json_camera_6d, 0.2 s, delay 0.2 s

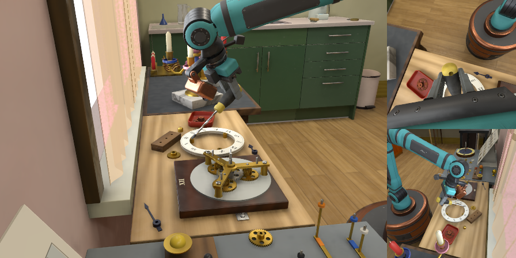R 117 -106 945, 45 66 61, 58 31 -76, 33. Camera 417, -3 -92 -39
{"arm": {"position": [0.117, -0.106, 0.945], "rotation": [0.686, -0.687, 0.239, 0.576, 0.311, -0.756], "gripper": 0.033}}

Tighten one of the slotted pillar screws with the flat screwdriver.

{"arm": {"position": [0.108, -0.131, 0.898], "rotation": [0.102, -0.956, 0.275, 0.982, 0.053, -0.182], "gripper": 0.031}}
